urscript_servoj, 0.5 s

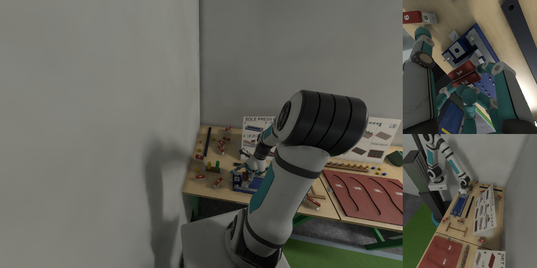R joints 36 13 130 2 51 77, 328 -187 877, -19 17 -97, -41 -91 -8, 80, tips 0 -107 138, 34 -11 148, -9 -12 117, 13 -18 91, -34 -11 148. Torso joints 623. Base. Camera 21 167 1574, 70 -16 -69, -23 -97 0
servoj([0.6290, 0.2341, 2.2762, 0.0320, 0.8864, 1.3353])
rq_move(126)
set_thumb([0.000, -0.107, 0.138])
set_index([0.034, -0.011, 0.148])
set_middle([-0.009, -0.012, 0.117])
set_ring([0.013, -0.018, 0.091])
set_little([-0.034, -0.011, 0.148])
set_torso([0.623])
set_base([0.000, 0.000, 0.0000])

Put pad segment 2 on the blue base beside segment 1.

servoj([0.6282, 0.2157, 2.2742, 0.0314, 0.9078, 1.3374])
rq_move(124)
set_thumb([0.000, -0.107, 0.139])
set_index([0.019, -0.009, 0.143])
set_middle([-0.010, -0.014, 0.113])
set_ring([0.012, -0.017, 0.093])
set_little([-0.019, -0.009, 0.143])
set_base([0.000, 0.000, -0.0001])
